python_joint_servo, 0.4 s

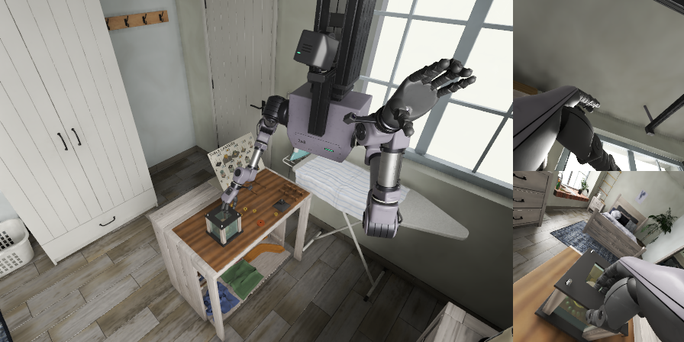R joints -49 28 90 -48 -7 83, 172 -417 161, 5 -1 -100, 98 -17 5, 33, tips 15 23 124, 23 71 125, 5 71 126, -12 43 56, -28 40 50. L joints 65 18 125 150 55 -150, 512 331 1127, 86 44 25, 36 -18 -92, 96, tips 15 12 123, 26 -105 124, 5 -106 125, -16 -106 122, -40 -102 103. Torso joints 760. Base. Camera 1057 333 1322, -67 -43 -61, -54 84 0
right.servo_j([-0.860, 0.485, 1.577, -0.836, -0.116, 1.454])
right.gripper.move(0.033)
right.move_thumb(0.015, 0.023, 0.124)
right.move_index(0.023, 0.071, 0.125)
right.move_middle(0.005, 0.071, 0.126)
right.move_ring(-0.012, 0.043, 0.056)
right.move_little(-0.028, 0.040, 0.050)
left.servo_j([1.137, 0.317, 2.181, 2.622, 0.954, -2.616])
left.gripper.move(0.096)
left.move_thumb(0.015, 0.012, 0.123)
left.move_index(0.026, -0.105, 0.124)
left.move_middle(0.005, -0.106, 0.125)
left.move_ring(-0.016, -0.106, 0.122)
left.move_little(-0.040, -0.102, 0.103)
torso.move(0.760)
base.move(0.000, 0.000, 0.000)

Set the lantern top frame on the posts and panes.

right.servo_j([-0.859, 0.482, 1.581, -0.820, -0.118, 1.433])
right.gripper.move(0.037)
right.move_thumb(0.015, 0.021, 0.123)
right.move_index(0.023, 0.073, 0.126)
right.move_middle(0.005, 0.073, 0.126)
right.move_little(-0.027, 0.040, 0.051)
